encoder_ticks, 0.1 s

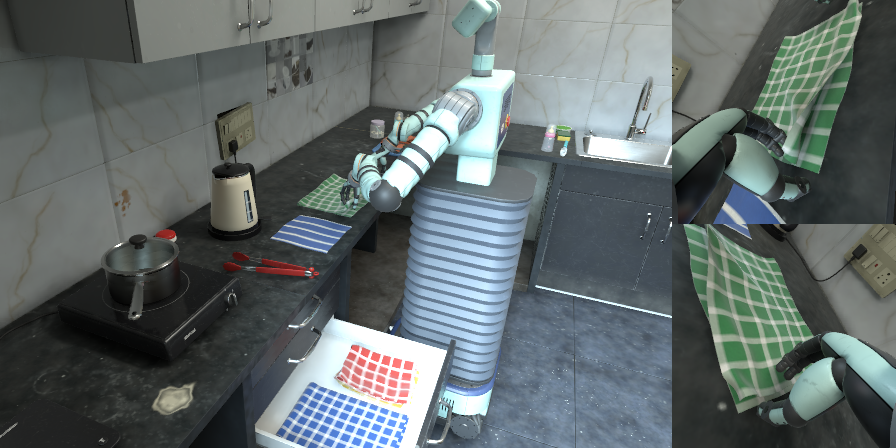R joints 37 62 -67 116 44 -50 57, 400 -185 875, 0 0 -100, 84 55 0, 38, tips 12 14 104, 18 64 105, 3 65 105. L joints 23 48 -51 119 45 -68 51, 374 136 874, 0 0 -100, -83 56 0, 37, tips 12 -14 105, 18 -64 105, 3 -64 106. Torso joints 343. Base. Camera -236 1621 1597, 37 -82 -45, -91 -42 2
2474,2756,1287,3367,2550,1477,2699,38,12,14,104,18,64,105,3,65,105,2310,2598,1470,3408,2561,1274,2632,37,12,-14,105,18,-64,105,3,-64,106,343,0,0,2048

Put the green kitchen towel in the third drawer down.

2523,2799,1255,3382,2625,1537,2589,44,12,12,104,18,67,105,3,67,105,2364,2635,1458,3404,2651,1315,2539,44,12,-12,105,18,-67,105,3,-67,106,343,0,0,2048
